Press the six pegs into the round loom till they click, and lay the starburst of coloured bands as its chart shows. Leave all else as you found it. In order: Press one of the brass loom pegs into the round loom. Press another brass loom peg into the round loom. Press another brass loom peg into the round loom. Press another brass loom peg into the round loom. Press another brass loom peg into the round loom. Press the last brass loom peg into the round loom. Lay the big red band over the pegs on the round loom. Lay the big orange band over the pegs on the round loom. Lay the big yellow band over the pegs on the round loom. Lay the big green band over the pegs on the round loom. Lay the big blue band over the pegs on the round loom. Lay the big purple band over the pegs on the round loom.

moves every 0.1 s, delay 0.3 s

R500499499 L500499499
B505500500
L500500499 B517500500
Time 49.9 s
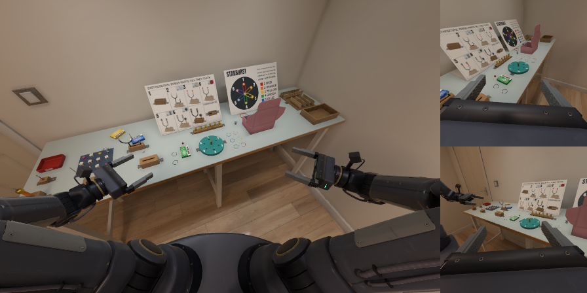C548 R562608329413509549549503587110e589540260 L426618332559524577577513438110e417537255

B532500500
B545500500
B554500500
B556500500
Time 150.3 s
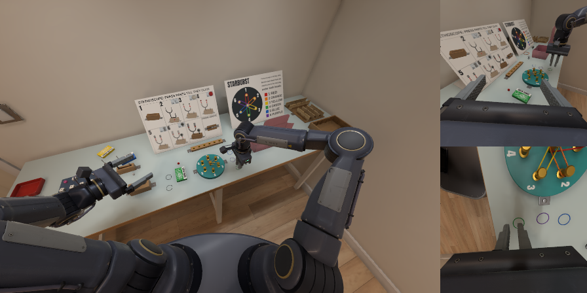C548 R525660358500600500463500593015e589579319 L427618331559524577577512438110e418537254

hold
R500506499
R500512499
R501515499
R501513499
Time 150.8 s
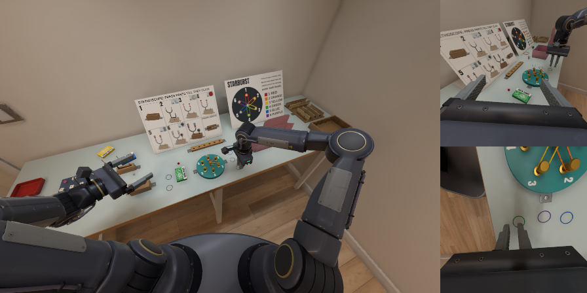C548 R526661358500600500463500593015e590580318 L427618331559524577577512438110e418537254

R500509499
R500505499
hold
R501501499
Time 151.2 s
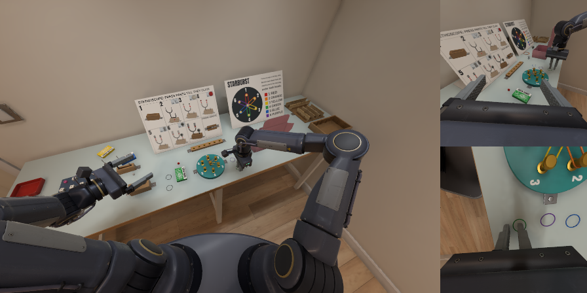C548 R526667358500600500463500593015e590583320 L427618331559524577577512438110e418537254

R501500499500500500497
R501500499500500500496
hold
hold
R500500500500500500497
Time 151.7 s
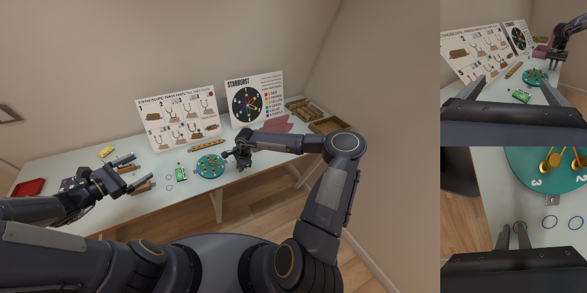C548 R526668358500600500463500593015e590584320 L427618331559524577577512438110e418537254

hold
R500500499500500500497
hold
R500499499
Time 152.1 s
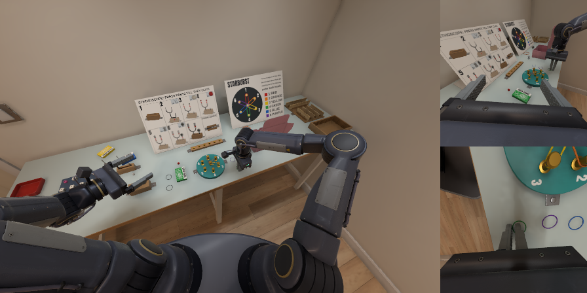C548 R526668358500600500463500593005e590584320 L427618331559524577577512438110e418537254

R500493499
R501486499
R501481499
R500482499
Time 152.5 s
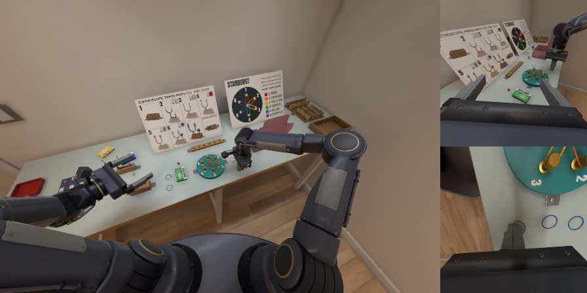C548 R526668358500600500463500593000e590584320 L427618331559524577577512438110e418537254

R500489500
R500496499
hold
hold
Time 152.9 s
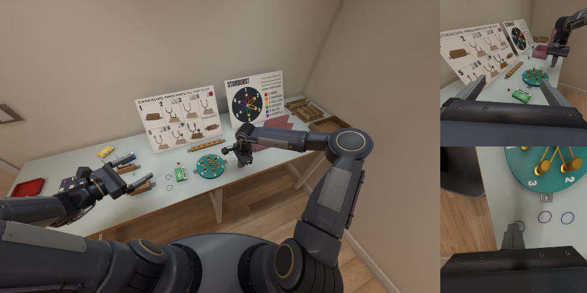C548 R526661358500600500463500593000e590580319 L427618331559524577577512438110e418537254

R492495495
R482490491
R469486486
R461487482
R456491479e472499512
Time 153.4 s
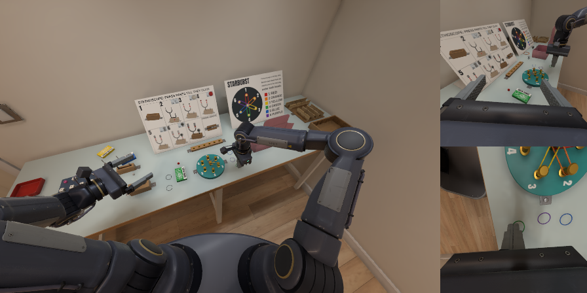C548 R524659357500600500463500593000e589579319 L427618331559524577577512438110e417537254

R456496478
R462500481
R471503486
R482508492
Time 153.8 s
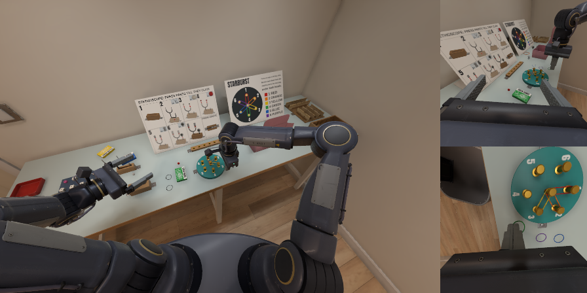C548 R507655349500600500463500593000e580577322 L427618331559524577577512438110e418537254

R490512497
R495511501
R497506505
R498502507
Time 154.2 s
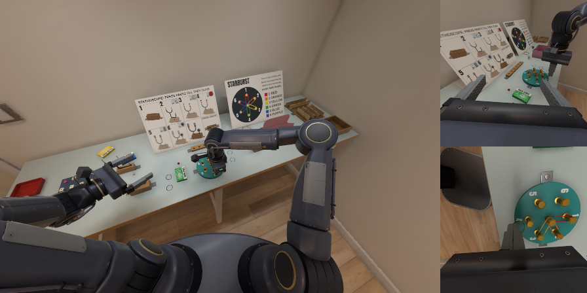C548 R496658345500600500463500593000e570578326 L427618331559524577577512438110e418537254

R499500505
R500497503
R500494500
R500491499
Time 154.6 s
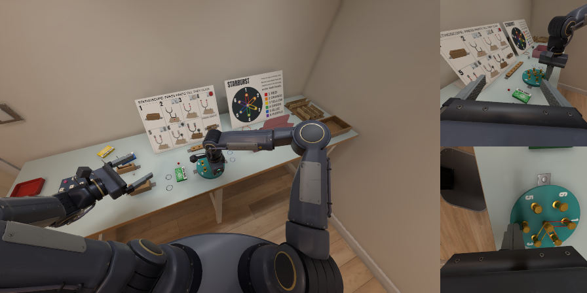C548 R494660347500600500463500593000e567580328 L427618331559524577577512438110e418537254

R501491499
R501493500
R500496502
R498498505
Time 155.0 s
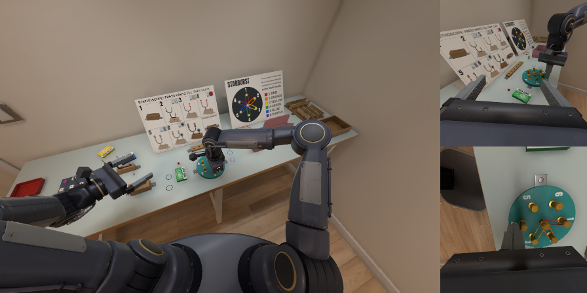C548 R494658348500600500463500593000e567580327 L427618331559524577577512438110e418537254

R497499509
R496500510
R496500511
R496499511
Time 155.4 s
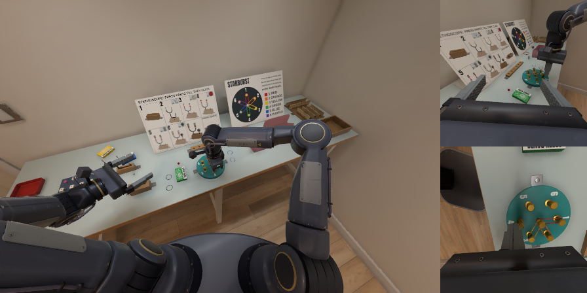C548 R493656349500600500463500593000e567579327 L427618331559524577577512438110e418537254

R496499510
R496498510
R496496511
R495497512
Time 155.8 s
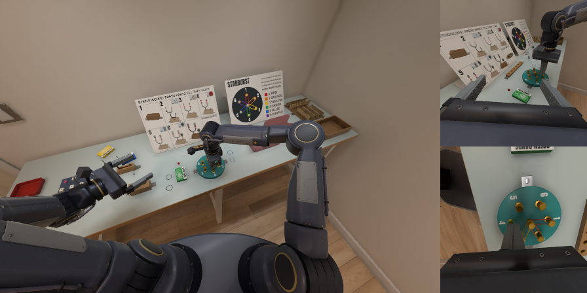C548 R491656354500600500463500593000e564581329 L427618331559524577577512438110e418537254

R495498513
R494499515
R494499516
R495499514
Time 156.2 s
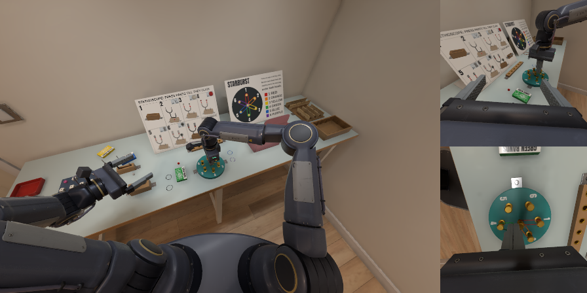C548 R489656360500600499463501593000e561582330 L427618331559524577577512438110e418537254

R496499511
R497501507
R499503505
R500506503
